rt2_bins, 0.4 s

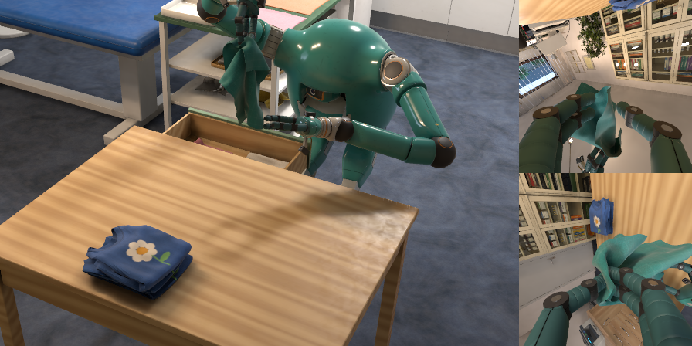R 631 -62 1216, 72 21 -66, -67 0 -74, 0, tips 0 -6 143, 12 7 145, -12 7 145. L 615 28 982, 73 -63 27, 55 77 31, 27, tips 0 23 146, 12 -21 147, -12 -21 147. Base. Camera 2224 766 1978, -75 -36 -55, -45 89 2

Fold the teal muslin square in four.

0 128 128 128 128 128 128 254 128 128 128 128 128 128 128 128 128 137 120 131 130 128 128 203 128 127 128 128 129 128 128 128 128 128 128 128
